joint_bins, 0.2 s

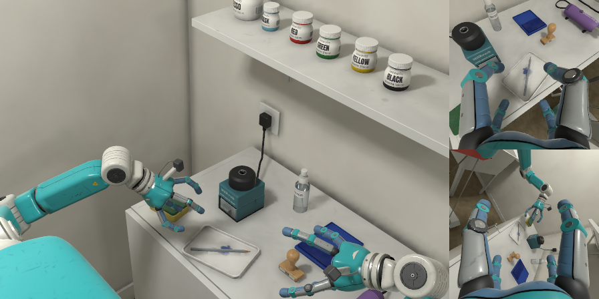R joints 58 36 -17 92 116 -85 34, 449 -81 318, -24 90 -37, 92 33 20, 126, tips 0 -73 123, 72 0 123, 0 72 123, -72 0 123. L joints 18 56 -4 119 -115 69 -44, 497 317 143, 62 -40 -67, 0 -86 52, 84, tips 0 49 123, 49 0 123, 0 -49 123, -49 0 123. Torso joints 412. Camera -142 -542 1081, 54 61 -58, 76 -65 1

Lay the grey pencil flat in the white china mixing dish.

done
